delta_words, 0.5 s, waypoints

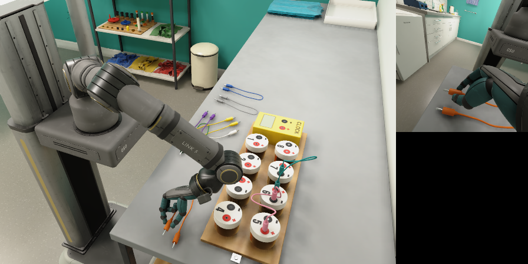R -80 677 469, -26 85 -46, -86 1 50, 3, tips 14 27 103, 14 49 104, 6 38 53. Base. Camera 730, -1 63 78, 100 1 0

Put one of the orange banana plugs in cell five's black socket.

R right 42 up 49 near 2 tipaway 20 cw 29 tipright 19 close 3t501511497i500490496m500500499
